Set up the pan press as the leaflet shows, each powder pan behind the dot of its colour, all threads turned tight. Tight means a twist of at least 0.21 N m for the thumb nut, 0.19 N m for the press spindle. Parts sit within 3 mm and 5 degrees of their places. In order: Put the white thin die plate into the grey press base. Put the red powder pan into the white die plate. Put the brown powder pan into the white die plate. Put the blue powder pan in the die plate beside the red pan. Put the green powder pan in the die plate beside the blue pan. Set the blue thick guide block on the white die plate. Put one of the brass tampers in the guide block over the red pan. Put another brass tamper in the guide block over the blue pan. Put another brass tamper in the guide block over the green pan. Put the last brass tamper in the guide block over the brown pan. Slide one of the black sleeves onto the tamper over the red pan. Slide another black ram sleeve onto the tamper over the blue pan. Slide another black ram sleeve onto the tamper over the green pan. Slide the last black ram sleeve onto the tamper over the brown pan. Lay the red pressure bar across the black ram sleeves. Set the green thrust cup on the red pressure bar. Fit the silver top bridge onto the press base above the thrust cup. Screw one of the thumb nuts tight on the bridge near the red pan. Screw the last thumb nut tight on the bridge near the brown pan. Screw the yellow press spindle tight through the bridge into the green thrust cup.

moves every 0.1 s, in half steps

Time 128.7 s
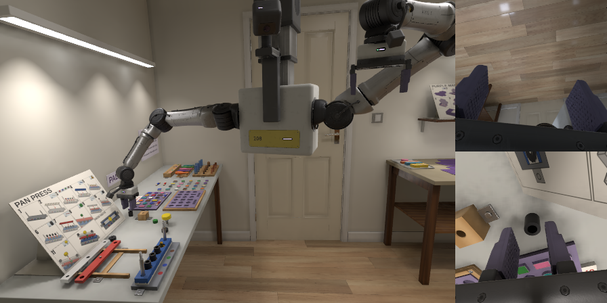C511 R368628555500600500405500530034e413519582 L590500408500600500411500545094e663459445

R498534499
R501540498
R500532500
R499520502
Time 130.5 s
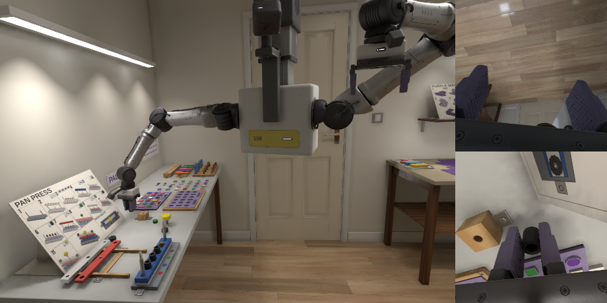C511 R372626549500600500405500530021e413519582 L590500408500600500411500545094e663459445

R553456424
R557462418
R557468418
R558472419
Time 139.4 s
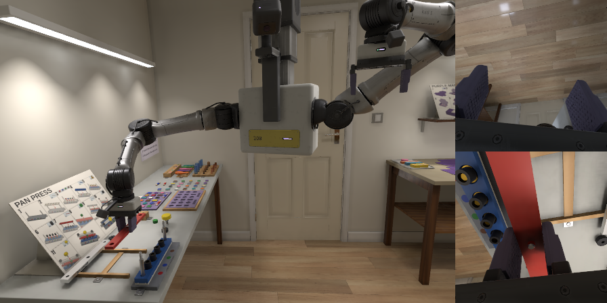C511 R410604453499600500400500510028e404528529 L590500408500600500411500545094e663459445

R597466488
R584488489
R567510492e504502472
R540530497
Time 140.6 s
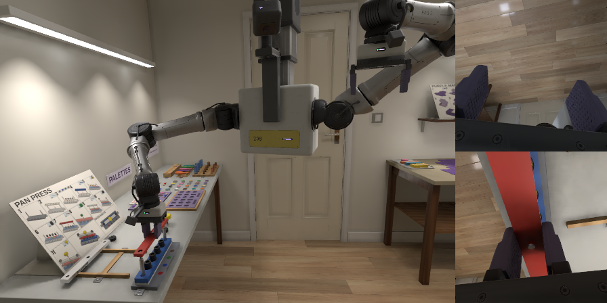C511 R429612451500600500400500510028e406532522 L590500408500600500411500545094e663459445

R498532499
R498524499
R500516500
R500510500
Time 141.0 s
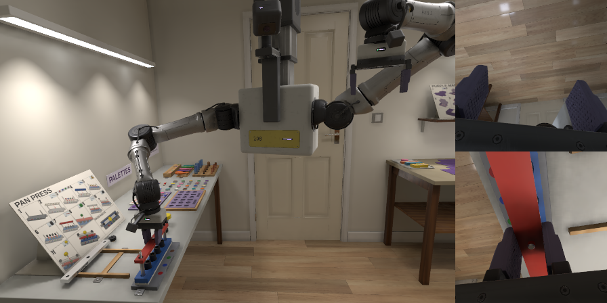C511 R429617451500600500400500510028e406534521 L590500408500600500411500545094e663459445

hold
hold
hold
R500514500
R500532500502500501500
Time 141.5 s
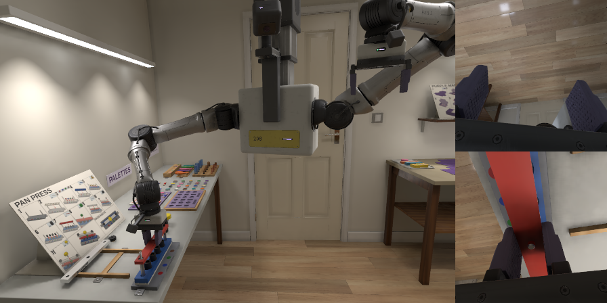C511 R429618451500600500400500510028e407535521 L590500408500600500411500545094e663459445

R500538500
R500530500
R500516500
hold
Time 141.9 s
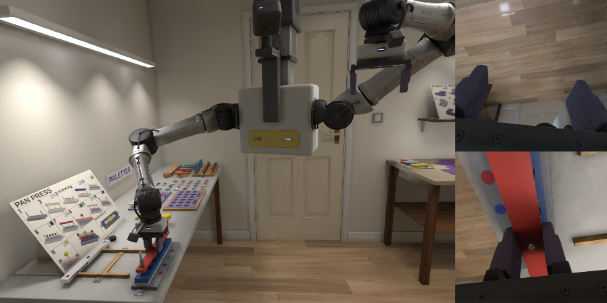C511 R429624451500600500400500510028e408538519 L590500408500600500411500545094e663459445

hold
R500502500500500500510
R500502500500500500508
hold
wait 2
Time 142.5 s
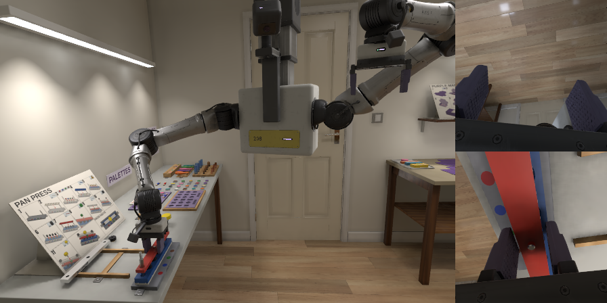C511 R429624451500600500400500510036e408539519 L590500408500600500411500545094e663459445

hold
R499496502
R499476502
R496452505
R492432521e487462532
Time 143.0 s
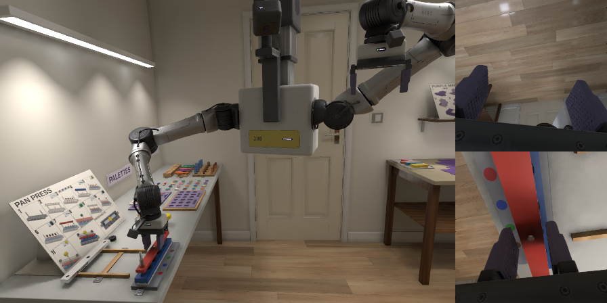C511 R429620452500600500400500510036e407536521 L590500408500600500411500545094e663459445

R486426542e483454553
R480438569
R474458590
R470478604
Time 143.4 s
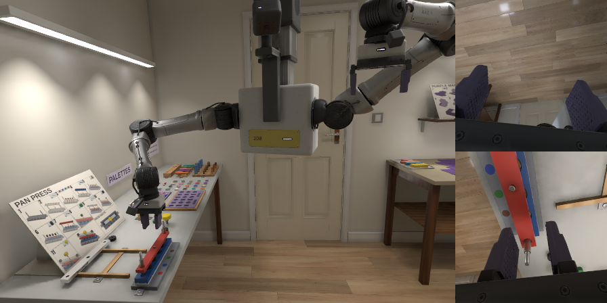C511 R425607465500600500400500510036e404528537 L590500408500600500411500545094e663459445

R469494608
R469508608
R469514608
R469520608
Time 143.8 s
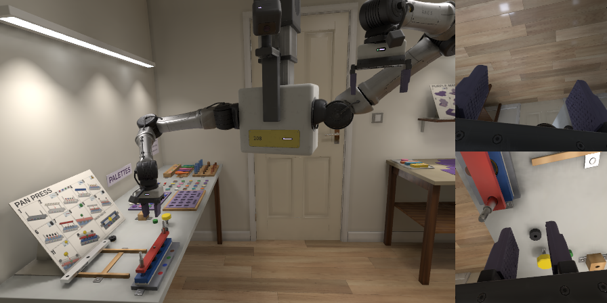C511 R419607487500600500400500510036e405524559 L590500408500600500411500545094e663459445

R469524608
R470526606
R470528606
R470534604
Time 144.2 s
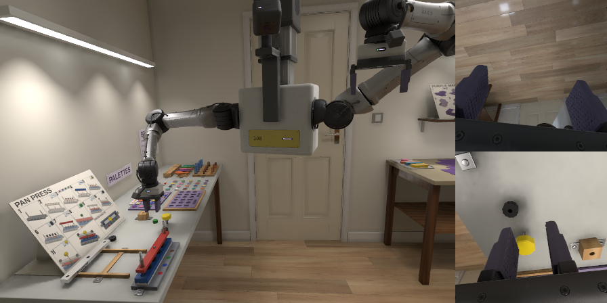C511 R412613510500600500400500510036e411520577 L590500408500600500411500545094e663459445

R471540602
R473550594
R474558582
R485558554
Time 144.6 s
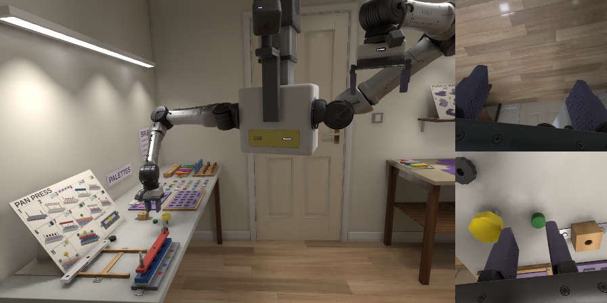C511 R407621528500600500400500510036e415517585 L590500408500600500411500545094e663459445

R493552525
R498532508
hold
hold
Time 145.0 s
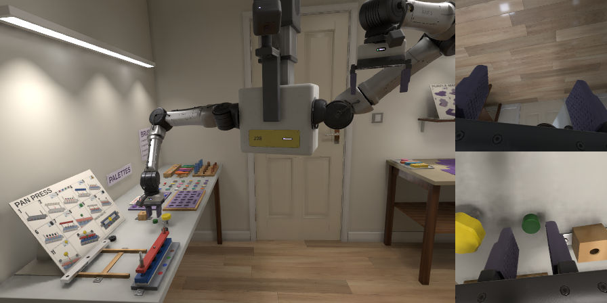C511 R406630534500600500400500510036e413519582 L590500408500600500411500545094e663459445

hold
R501500498
hold
R500508500
R500526500
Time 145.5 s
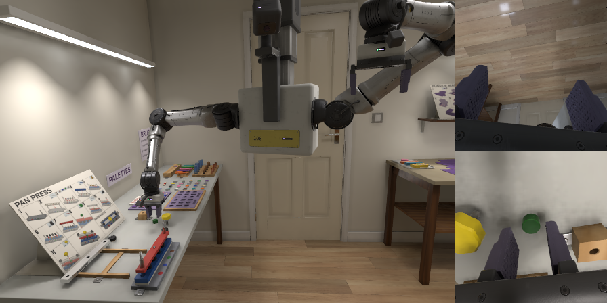C511 R406631534500600500400500510036e413519582 L590500408500600500411500545094e663459445

R500536500
R501536498
R500526500
hold
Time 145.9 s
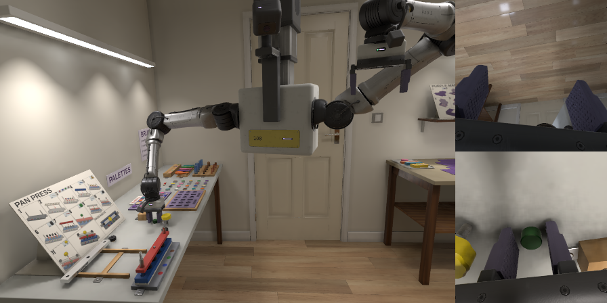C511 R406638533500600500400500510036e411523577 L590500408500600500411500545094e663459445

hold
hold
hold
R500500500500500500482
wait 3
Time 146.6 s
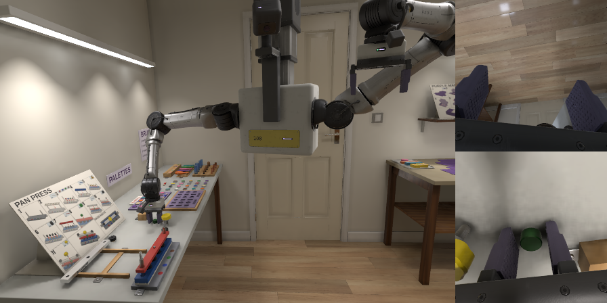C511 R406638534500600500400500510036e411523577 L590500408500600500411500545094e663459445

hold
hold
hold
hold
R501496498
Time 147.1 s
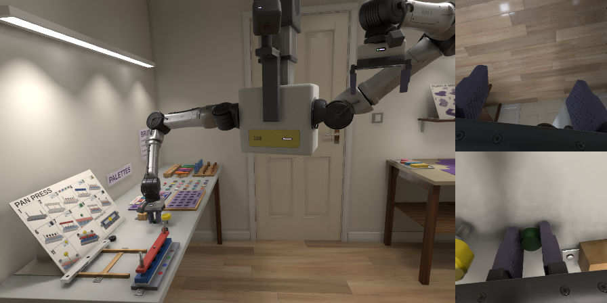C511 R406638534500600500400500510023e411523577 L590500408500600500411500545094e663459445

R501476498
R502454494
R507434475
R514426450
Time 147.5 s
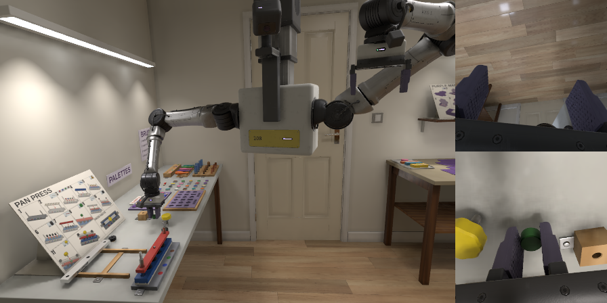C511 R406629531500600500400500510023e413519582 L590500408500600500411500545094e663459445

R522438423
R527454406
R530464394
R530468394
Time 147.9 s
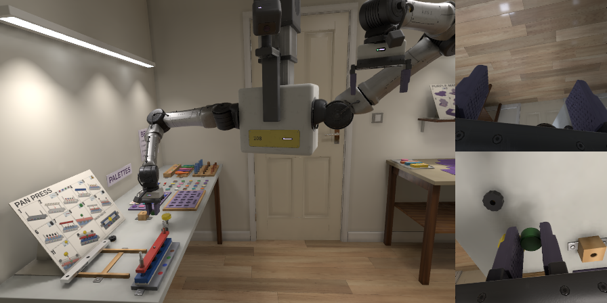C511 R412618513500600501400500510023e411521577 L590500408500600500411500545094e663459445

R530470394e472518430
R532470395
R531468392498500499500
R532470397
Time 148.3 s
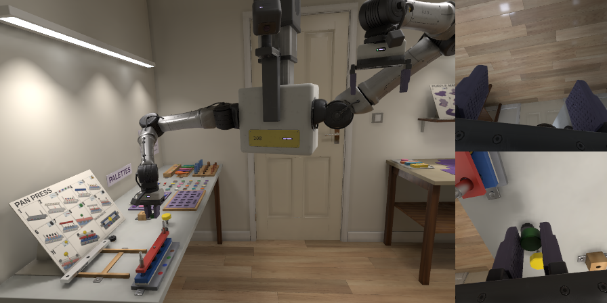C511 R417612493500600500400500510023e406525560 L590500408500600500411500545094e663458445

R530472396
R531478392e489508399
R531486390
R530494394
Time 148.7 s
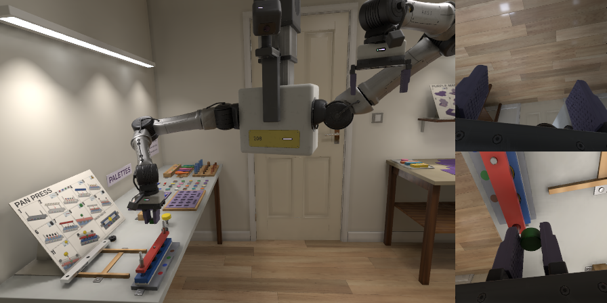C511 R424607471500600500400500510023e403527540 L590500408500600500411500545094e663459445

R529514406
R524534424
R513548454
R505550481
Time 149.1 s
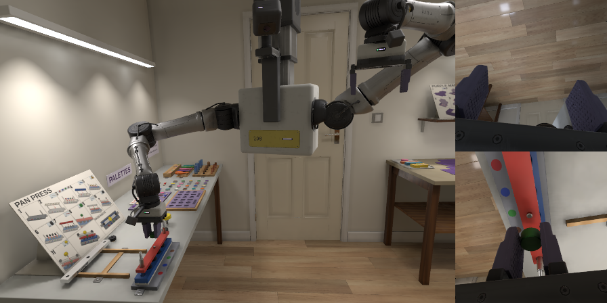C511 R429612452500600500400500510023e406532522 L590500408500600500411500545094e663459445

R501534498
hold
hold
hold
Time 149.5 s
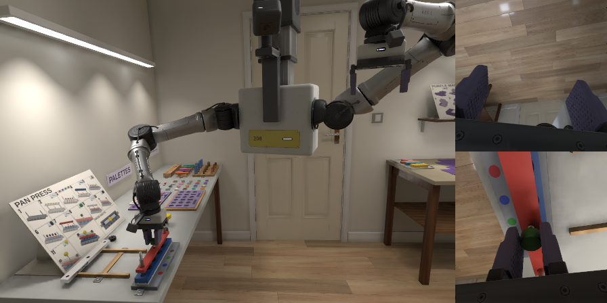C511 R429617451500600500400500510023e406534521 L590500408500600500411500545094e663459445

R500508500
R501518498
R501522498
R500520500
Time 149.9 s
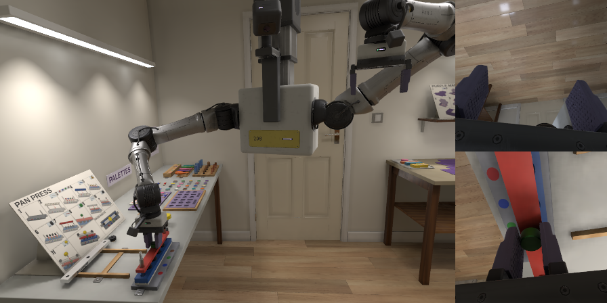C511 R430620451500600500400500510023e407536520 L590500408500600500411500545094e663459445

R498512499
R500506500
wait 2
R500500500500500500514
hold
